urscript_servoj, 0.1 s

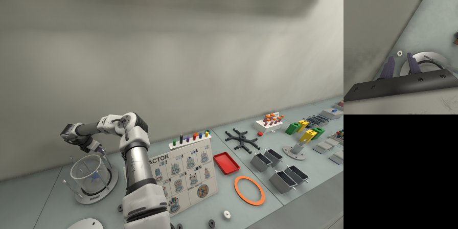R joints 6 102 -115 72 -88 77 110, 845 227 108, 22 -23 -95, -70 -71 1, 36. Torso joints 686. Base. Camera 253 -30 696, 78 -28 -56, -34 -94 0
servoj([0.1036, 1.7792, -2.0004, 1.2594, -1.5387, 1.3429, 1.9197])
rq_move(172)
set_torso([0.686])
set_base([0.000, 0.000, 0.0000])

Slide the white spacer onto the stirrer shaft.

servoj([0.1036, 1.7734, -2.0035, 1.2595, -1.5436, 1.3362, 1.9190])
